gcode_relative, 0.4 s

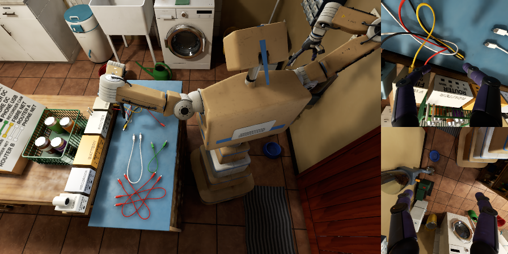R 227 -439 265, 0 0 -100, 0 100 0, 126, tips 0 -74 146, 0 74 147. L 286 611 101, -7 19 -98, -99 -15 4, 66, tips 0 46 146, 0 -36 147. Base. Camera -453 344 1077, 47 -9 -88, -24 -97 -3

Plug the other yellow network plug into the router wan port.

T1 G91 G1 X-0.4 Y0.7 Z0.3
T2 G91 G1 X-21.6 Y10.8 Z-3.3 A-5.0 B-9.2 C8.4 S37.3
T2 M100 (thumb) 0.0 -14.0 0.0
T2 M100 (index) 0.0 8.8 0.1
